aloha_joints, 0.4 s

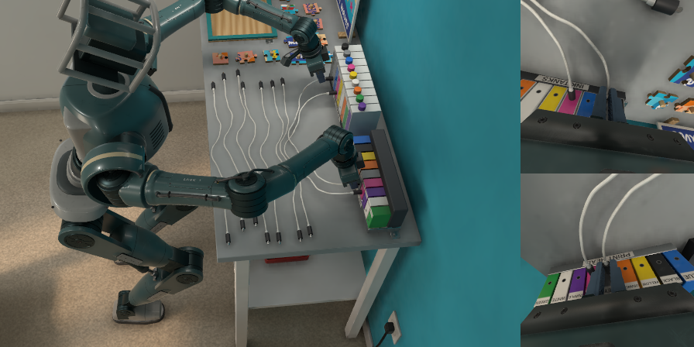R joints 103 22 -112 65 -85 64 -137, 652 -151 54, 34 1 -94, -1 100 0, 11. L joints 97 39 -100 75 84 -70 38, 631 256 53, 35 0 -94, 0 100 0, 6. Torso joints 262. Base. Camera 260 -1013 1348, 9 57 -81, 99 -11 3
[1.696, 0.687, -1.745, 1.308, 1.470, -1.215, 0.658, 0.05, 1.794, 0.380, -1.954, 1.135, -1.487, 1.125, -2.396, 0.10, 0.262, 0.000, 0.000, 0.000]

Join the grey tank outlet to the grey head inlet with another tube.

[1.693, 0.684, -1.745, 1.304, 1.476, -1.221, 0.655, 0.19, 1.791, 0.370, -1.955, 1.117, -1.485, 1.132, -2.405, 0.24, 0.262, -0.001, 0.000, 0.001]
